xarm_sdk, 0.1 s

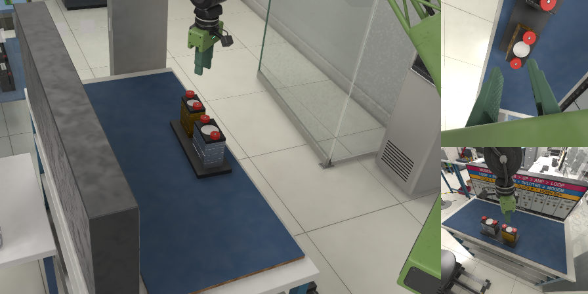R 885 -86 236, 1 0 -100, -8 100 0, 36. Base. Camera 181 993 973, 39 -68 -62, -83 -56 9
arm.set_servo_cartesian([885.4, -85.9, 236.1, -179.9, 0.4, -175.7])
arm.set_gripper_position(292)
base.move(0.0, 0.0, 0.0)

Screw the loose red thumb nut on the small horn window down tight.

arm.set_servo_cartesian([876.9, -84.9, 246.1, -180.0, 0.1, -175.7])
base.move(0.0, -0.1, 0.0)
